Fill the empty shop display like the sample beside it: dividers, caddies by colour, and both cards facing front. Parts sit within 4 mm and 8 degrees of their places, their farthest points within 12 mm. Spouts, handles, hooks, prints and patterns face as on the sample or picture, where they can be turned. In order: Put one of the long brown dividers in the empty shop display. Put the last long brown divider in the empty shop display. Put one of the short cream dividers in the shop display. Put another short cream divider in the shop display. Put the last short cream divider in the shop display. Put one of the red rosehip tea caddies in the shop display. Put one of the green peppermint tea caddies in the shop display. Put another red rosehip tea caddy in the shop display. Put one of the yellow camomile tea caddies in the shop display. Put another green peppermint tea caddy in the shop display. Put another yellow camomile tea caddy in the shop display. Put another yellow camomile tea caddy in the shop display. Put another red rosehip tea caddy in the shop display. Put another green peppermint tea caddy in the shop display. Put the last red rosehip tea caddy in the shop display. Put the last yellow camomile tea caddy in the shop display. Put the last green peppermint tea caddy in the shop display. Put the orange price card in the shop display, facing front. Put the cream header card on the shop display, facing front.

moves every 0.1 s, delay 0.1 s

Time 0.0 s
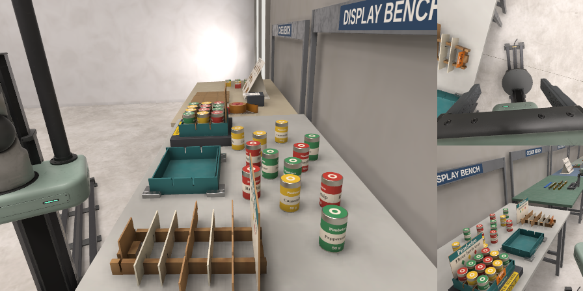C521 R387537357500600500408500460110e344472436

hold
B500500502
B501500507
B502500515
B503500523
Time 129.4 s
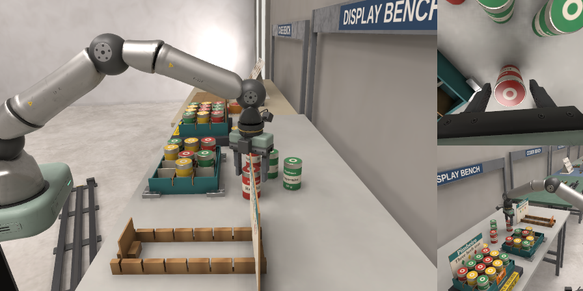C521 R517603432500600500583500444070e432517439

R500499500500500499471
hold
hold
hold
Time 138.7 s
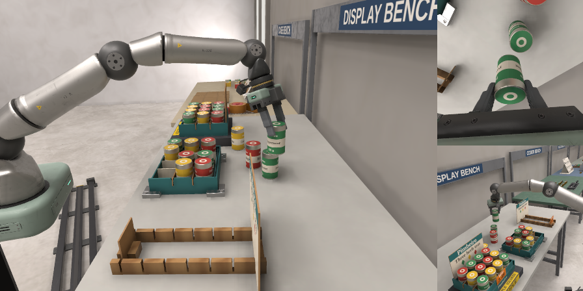C521 R537576449527593474571499571051e433521448

R462497521500518501500
R461501521500518500500
R460502522500518500500
R461502523500519501500
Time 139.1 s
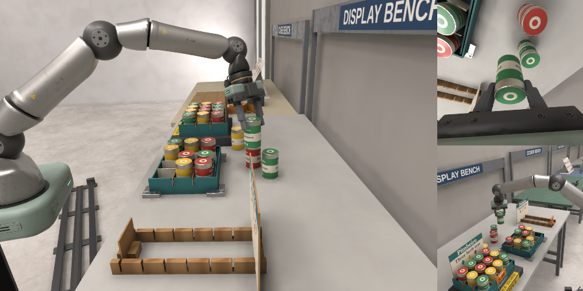C521 R519575458519593468587499549051e422509456

R461502523500519501500
R461502523500518500500
R461502522500518500500
R461503522500518501500
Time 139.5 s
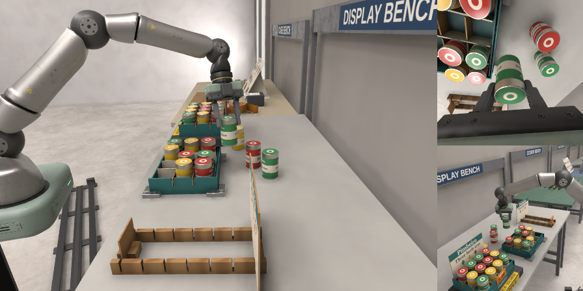C521 R502576467509593464597499523051e413501463

R465503520500517501500
R470502518500514501500
R480502513500510500500
R488502507500506500500
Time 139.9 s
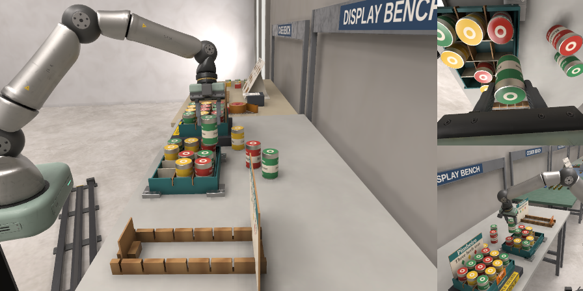C521 R487577475500593462600500499051e406497467

R494501503
hold
hold
hold
R501506500
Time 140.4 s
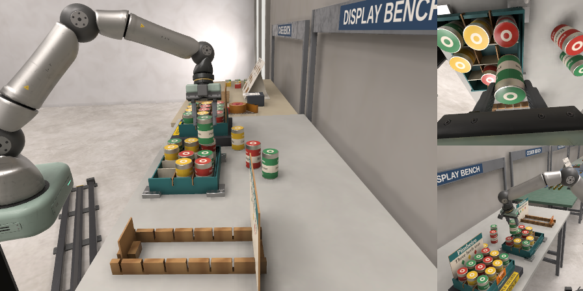C521 R485577476499593462600500496051e404497468

R500513500
R500523499
R500530499
R500532500
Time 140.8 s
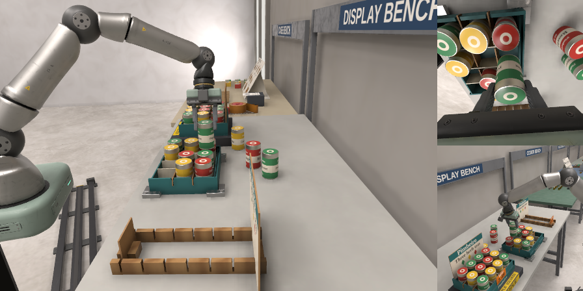C521 R485583476499593462600500496051e406498469

R500528501
R500527500e506510508
R500525500
R499519500
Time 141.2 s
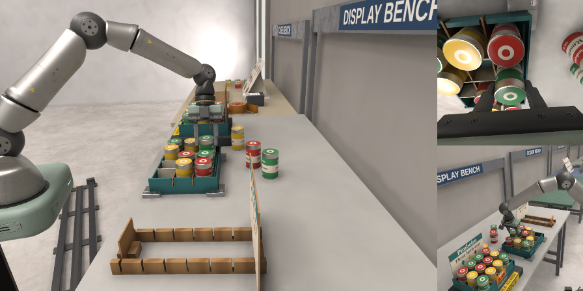C521 R485596476499593462600500496051e409502471

R500511500
hold
R500501500
hold
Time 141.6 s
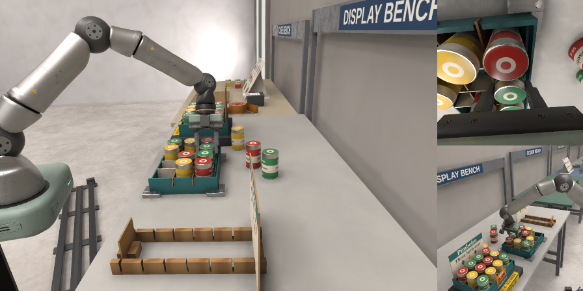C521 R485602476499593462600500496051e410505473

hold
R500500500500500500510
R500500500500500500508
hold
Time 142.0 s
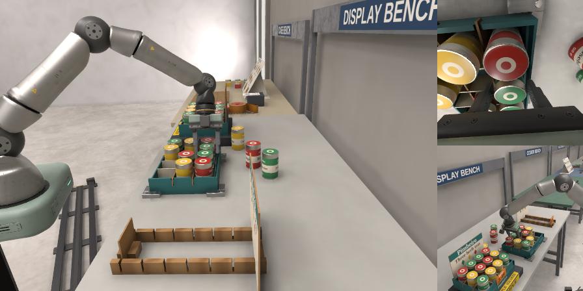C521 R485602476499593462600500496061e410505473

hold
R500499500
R500496500
R500490500
R500480500
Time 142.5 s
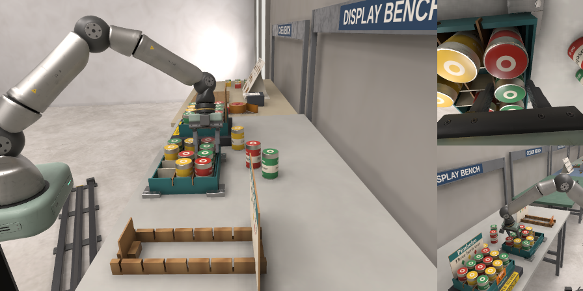C521 R485601476499593462600500496059e410504473

R501470500500501500500
R504465501501503500500
R508466501502505500500
R515475501505510500500
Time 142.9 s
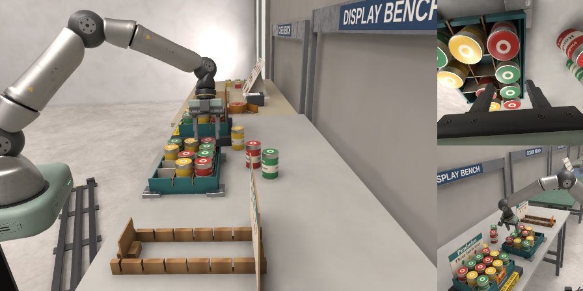C521 R486588476498593464600500493059e408501470

R523487502507515499511
R530500503508519498500
R533507504509521497500
R536510503509522496500
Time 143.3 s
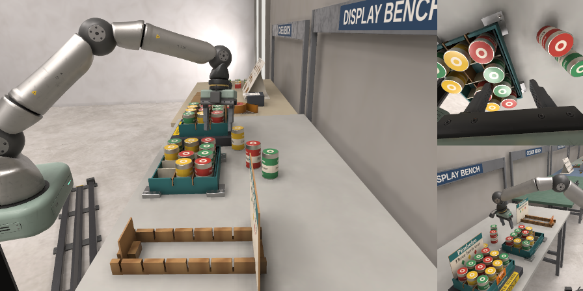C521 R497583478492597475595500469070e415506467

R536510504509522495500
R536510504509521494500
R536510503508521493500
R533509503507519494500
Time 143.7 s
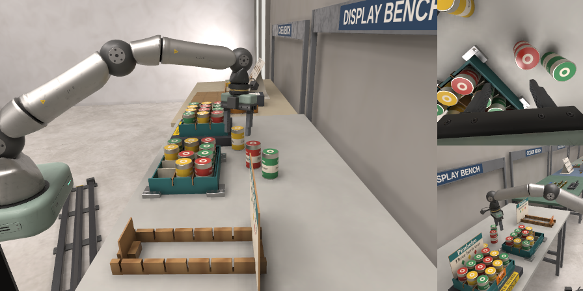C521 R513587480493599491579500439070e428521463

R528507503506516495500
R520505501504512496500
R512503501502507497500
R505501501501503498500
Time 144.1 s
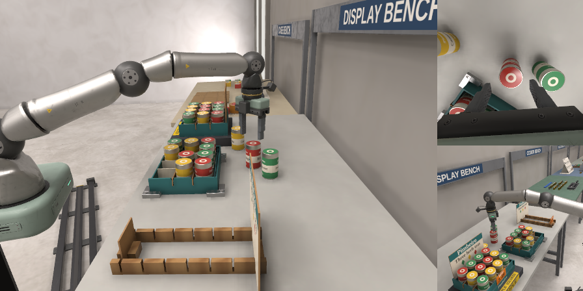C521 R523590481499600500564500423070e436535460

hold
hold
hold
R501508500
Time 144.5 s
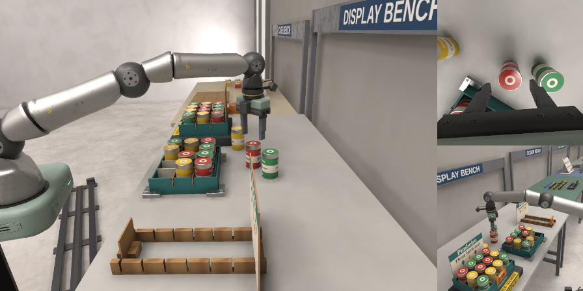C521 R524591481500600500563500422070e436536459

R501516500
R500525500
R499527500499499500500
R500522500
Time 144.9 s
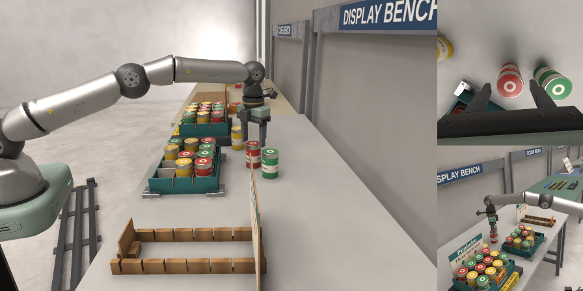C521 R524599481500600500563500422070e436536460

R501513500
R500505499
hold
hold
